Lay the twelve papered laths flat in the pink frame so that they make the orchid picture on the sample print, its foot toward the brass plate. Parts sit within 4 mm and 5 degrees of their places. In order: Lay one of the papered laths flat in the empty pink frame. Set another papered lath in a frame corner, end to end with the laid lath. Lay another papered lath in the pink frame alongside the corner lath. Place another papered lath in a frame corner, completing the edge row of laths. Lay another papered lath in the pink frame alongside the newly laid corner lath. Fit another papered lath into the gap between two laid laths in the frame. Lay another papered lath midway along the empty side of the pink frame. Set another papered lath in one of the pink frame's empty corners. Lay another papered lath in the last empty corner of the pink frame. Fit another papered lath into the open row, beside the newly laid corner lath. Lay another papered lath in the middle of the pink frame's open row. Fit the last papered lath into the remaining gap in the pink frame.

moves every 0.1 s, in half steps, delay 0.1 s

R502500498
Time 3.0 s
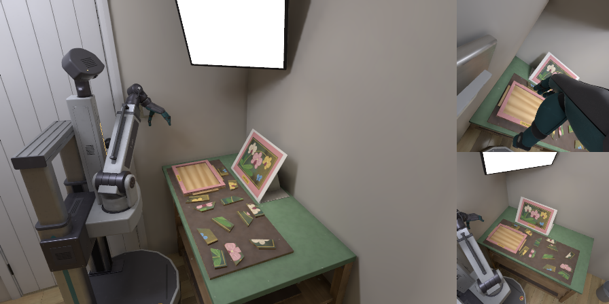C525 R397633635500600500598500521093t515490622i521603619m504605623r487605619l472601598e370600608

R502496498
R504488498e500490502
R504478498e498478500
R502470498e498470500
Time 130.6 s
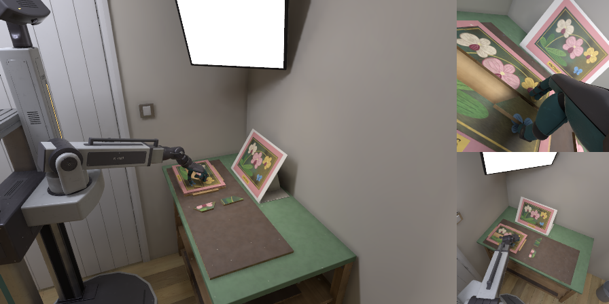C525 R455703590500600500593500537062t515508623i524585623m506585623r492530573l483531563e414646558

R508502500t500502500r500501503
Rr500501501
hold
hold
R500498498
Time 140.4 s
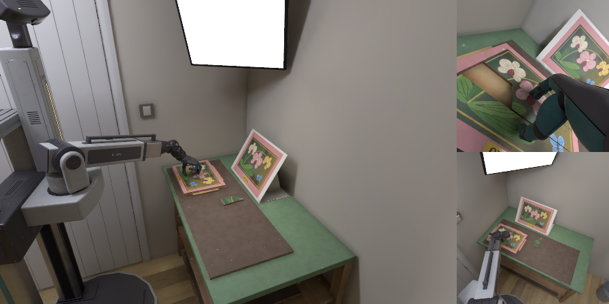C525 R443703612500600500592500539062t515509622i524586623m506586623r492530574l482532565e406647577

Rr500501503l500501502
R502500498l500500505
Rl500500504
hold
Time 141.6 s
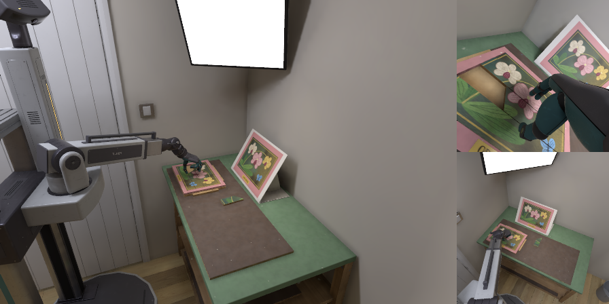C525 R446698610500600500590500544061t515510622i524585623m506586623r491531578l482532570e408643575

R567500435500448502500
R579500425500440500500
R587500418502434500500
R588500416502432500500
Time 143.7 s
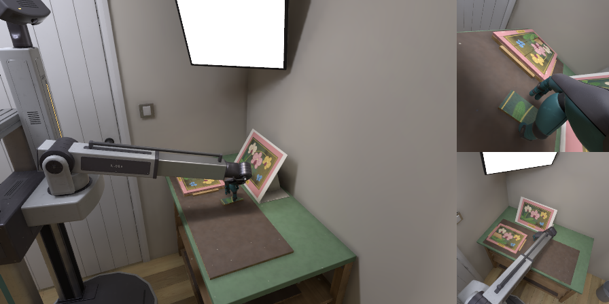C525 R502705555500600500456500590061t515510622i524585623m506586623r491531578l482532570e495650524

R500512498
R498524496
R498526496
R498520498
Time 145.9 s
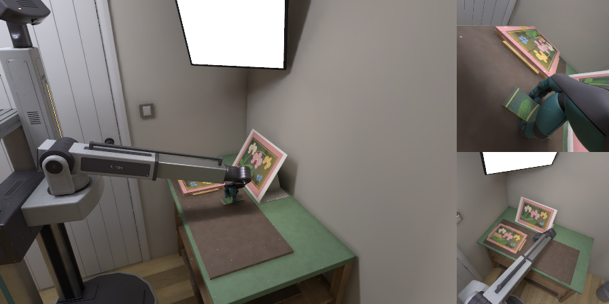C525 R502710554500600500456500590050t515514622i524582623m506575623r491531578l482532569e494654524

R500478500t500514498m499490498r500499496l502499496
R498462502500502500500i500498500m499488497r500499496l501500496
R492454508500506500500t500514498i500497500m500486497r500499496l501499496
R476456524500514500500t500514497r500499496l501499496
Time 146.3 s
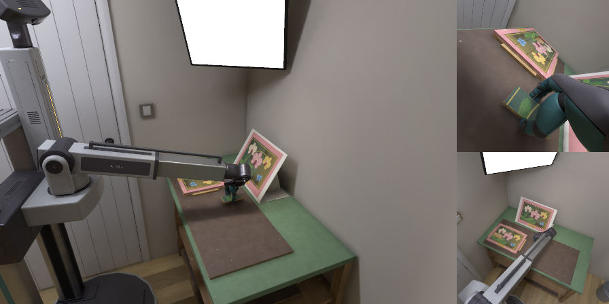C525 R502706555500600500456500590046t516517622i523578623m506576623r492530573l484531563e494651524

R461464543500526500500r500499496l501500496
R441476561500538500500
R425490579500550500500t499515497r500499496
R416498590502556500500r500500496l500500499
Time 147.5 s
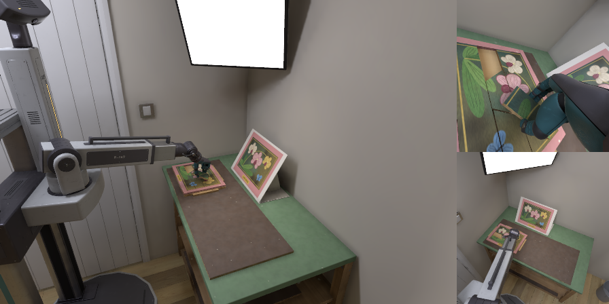C525 R457698604499600500556501583045t515517622i523578623m507576624r492528565l484531557e427642562

R414498594500558500500
R422502585502554500500
R433510573502546500500
R453516551500532500500
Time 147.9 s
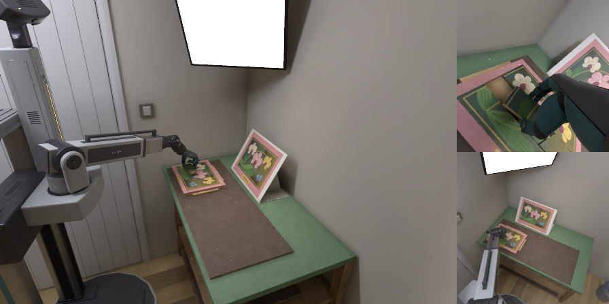C525 R438698624499600500584501554045t515517622i523578623m507576624r492528565l484531557e405642584

R473518531500520500500
R488514516
hold
hold
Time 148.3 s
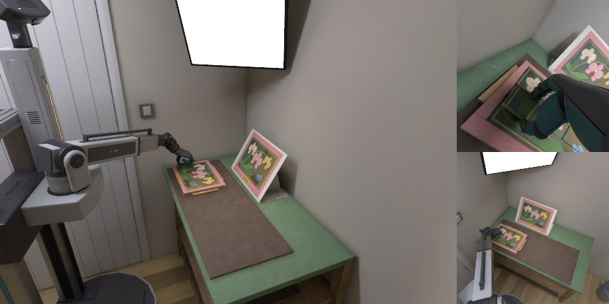C525 R431701632500600500592500539045t515517622i523578623m507576624r492528565l484531557e397645595

hold
R502504504498498508500
R504508508494494518500
R506510508490494522500
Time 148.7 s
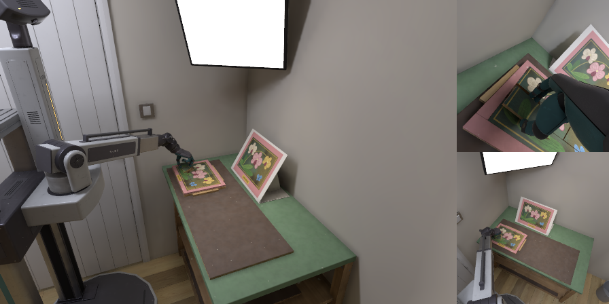C525 R431702632498600500592502539045t515517622i523578623m507576624r492528565l484531557e397645596

R508508504490498524500
R506508504492500520500
R504506504494500514500
R502504500498500508500
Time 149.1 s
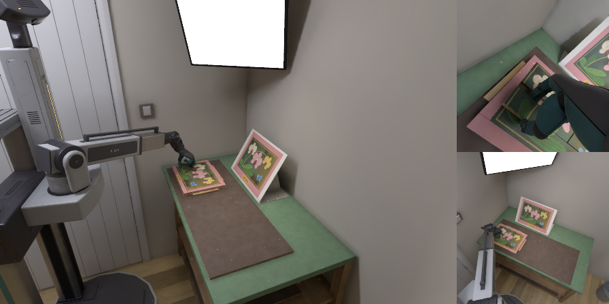C525 R431704634482598493589519541045t515517622i523578623m507576624r492528565l484531557e405644600

hold
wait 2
R502500498
R504498494
R506500490
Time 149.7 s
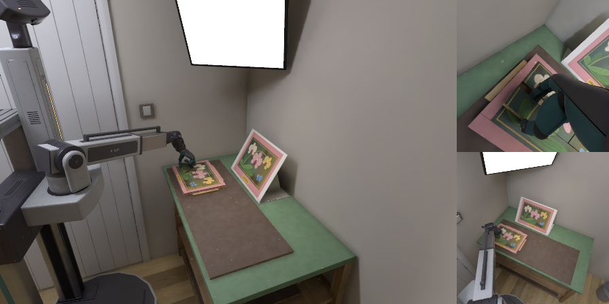C525 R431704634479597492589523541045t515517622i523577623m507576624r492528565l484531557e407644601

R506502488
R506502488
R506500488
R506500490
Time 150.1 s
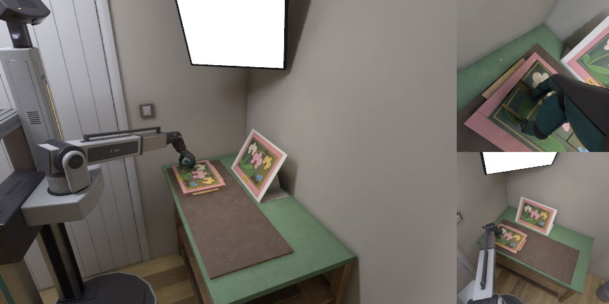C525 R432704632479597492589523541045t515517622i523577623m507576624r492528565l484531557e408644599

R506500492
R506500492
R504500492
hold
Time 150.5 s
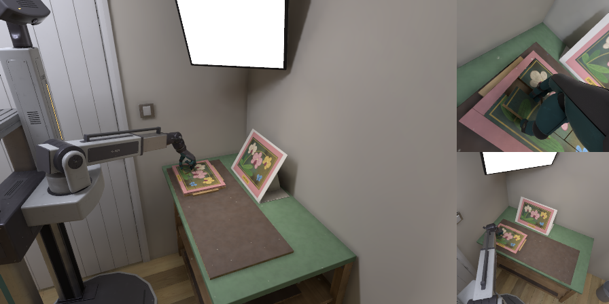C525 R433704630479597492589523541045t515517622i523577623m507576624r492528565l484531557e408644597

hold
hold
R502498498
R504498496t501514497m499486496
hold
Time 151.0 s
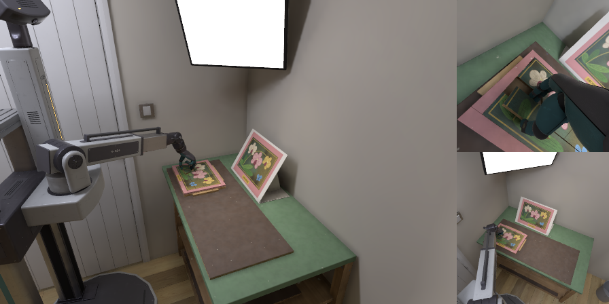C525 R433704630479597492589523541045t515517622i523577623m507576624r492528565l484531557e408644597

R502500498
R498500508498502500500
R496498516
R496498516500502500500
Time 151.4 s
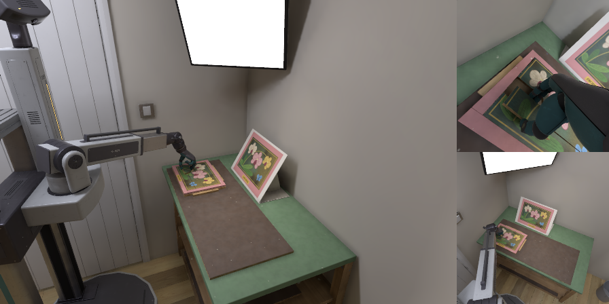C525 R433704631479597492589523540045t516516622i523577623m506575624r492528565l484531557e408644598

R496500510
R498500506
hold
hold
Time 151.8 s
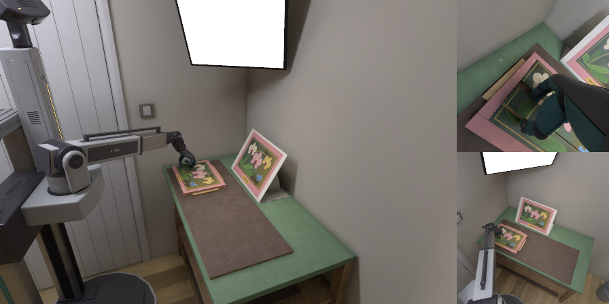C525 R432704633479597492589523539045t516516622i523577623m506575624r492528565l484531557e407644600

hold
R502498498t500507499i500499500m500493498r500500499
R502496498500500498500t501500500i500501500m500501500r500500501l501500500
R498492498506500486500t500499500r499500500l500500499
R496490496512500474500i500501500m500501500r500500499l499500500
R496492496511500472500t499499500i500501500r500500499l500500501
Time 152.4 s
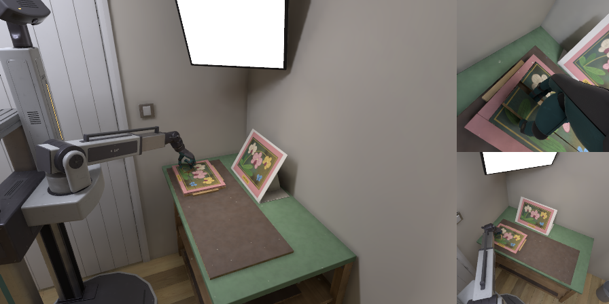C525 R432703633485599495591516540048t516515622i523578623m506577624r492528566l484531556e405644600

R502496500510500476500i500502500m500501500l500500501
R514500504506500486500t500495500i500505500m500505500r500500501
R522502508t500493500i500508500m500509500r500501506l500500506
R526504510t500495500i500505500m500507500l500499507
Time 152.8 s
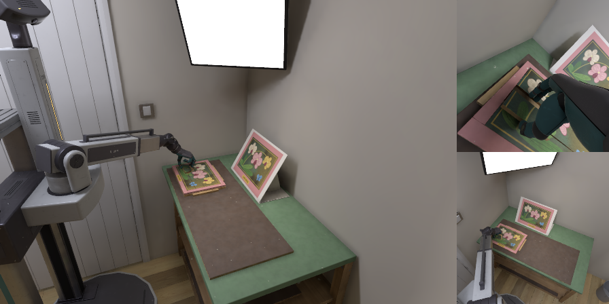C525 R433703633500600500592500540055t516512622i523582623m506580624r492528566l483530557e398646596

R526504510t499499500m500503499r500500506l500501509
R522504506r499500505l500501505
R516502504r499501503l500501503
Rt500501500r499501502l500501503
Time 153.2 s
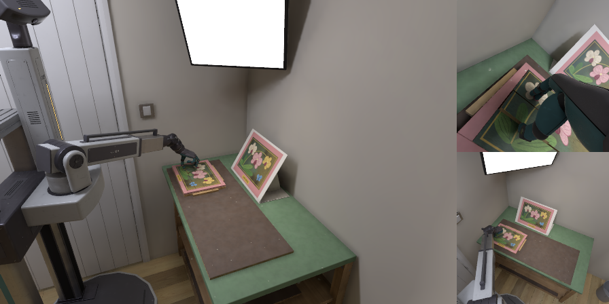C525 R438704635500600500592500540062t515509622i523586623m506585623r492529574l483531565e403647599

Ri501499500r500501502
Rr500501502
Rr500501502l500501502
Rl500501502
R498498498l500501502
R496494496l500500502
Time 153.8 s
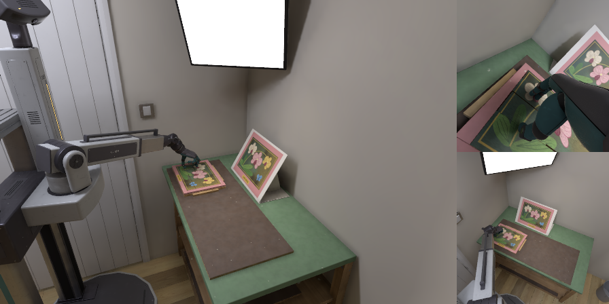C525 R438704636500600500592500540060t515510622i524585623m506585623r491531578l482532569e403647599

R496486496
R498476496
R500468498
R502464498
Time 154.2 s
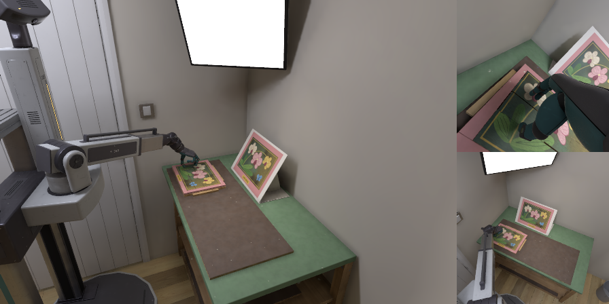C525 R437701635500600500592500540060t515510622i524585623m506585623r491531579l482532570e402645598

R508458490
R514450478
R525446456
R539442431
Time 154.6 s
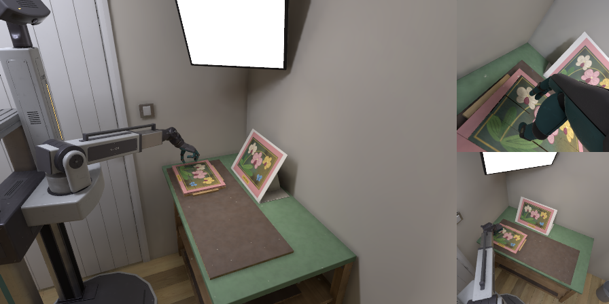C525 R438692633500600500592500540060t515510622i524585623m506585623r491531579l482532570e403637596

R552442405
R560446387500502500500
R564468381
R566488379500502500500
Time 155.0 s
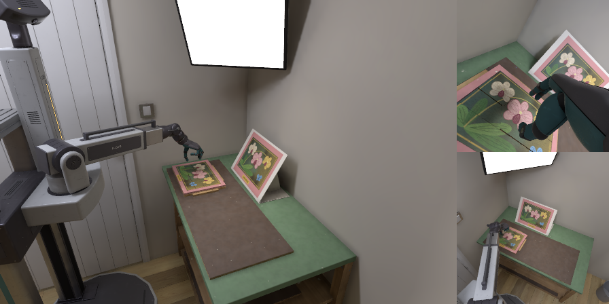C525 R448680614500600500592500540060t515510622i524585623m506585623r491531579l482532570e410627579

R566500379
R566502377
R566502377498502500500
R566502377
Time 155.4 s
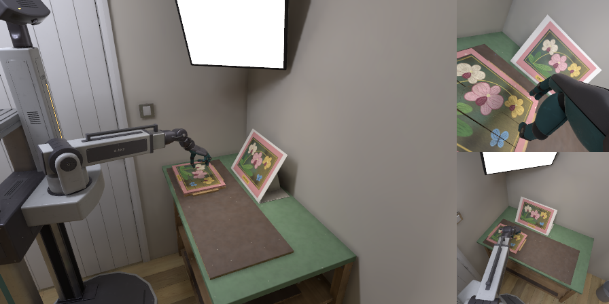C525 R461678589500600501592500539060t515510622i524585623m506585623r491531579l482532570e419626556

R564502379
R562500385500502500500
R554500399
R545500419498502498500
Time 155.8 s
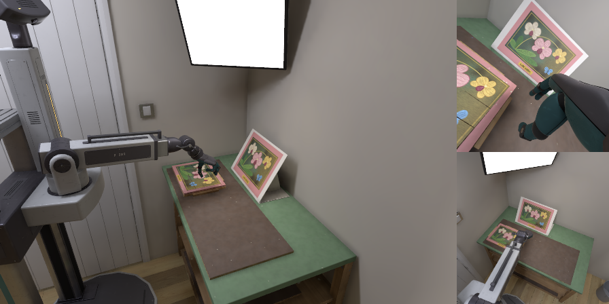C525 R475678563499600501592500538060t515510622i524585623m506585623r491531579l482532570e429626535

R529500445
R517500470
R508500488
R504500496
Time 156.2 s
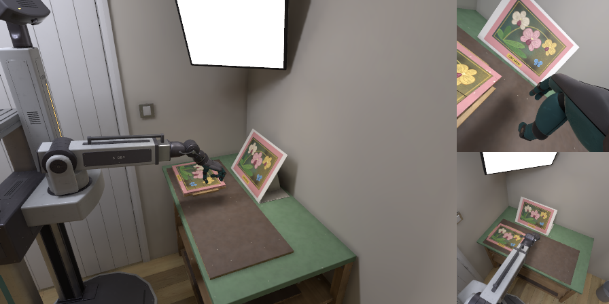C525 R481678550500600501593500538060t515510622i524585623m506585623r491531579l482532570e434626526

hold
hold
hold
hold
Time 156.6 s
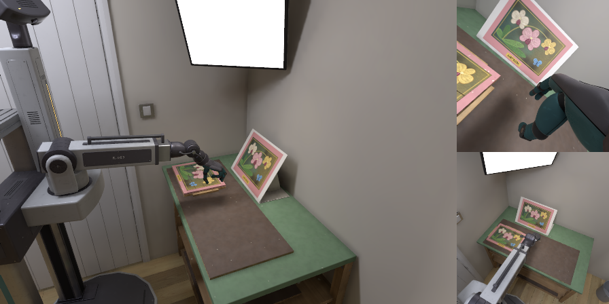C525 R482678550500600500593500538060t515510622i524585623m506585623r491531579l482532570e434626525

hold
hold
hold
hold
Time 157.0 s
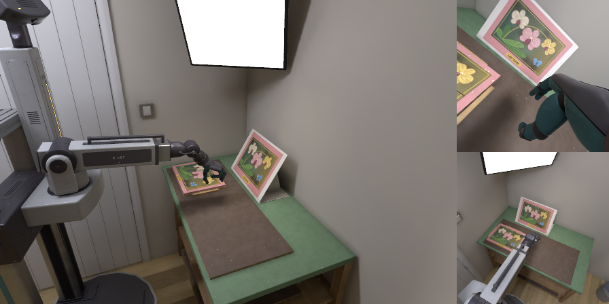C525 R481678550500600500593500537060t515510622i524585623m506585623r491531579l482532570e434626525

done
